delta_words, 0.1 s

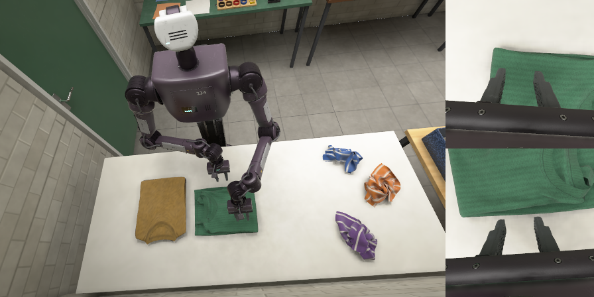R -96 1071 362, 10 95 -31, -99 9 -6, 40. L 5 1073 159, 11 91 -40, -99 10 -5, 40. Base. Camera 2014, -8 89 45, 100 9 0

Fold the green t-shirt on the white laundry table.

R right 4 tipaway 0 L right 4 down 1 tipaway 0 B500547500
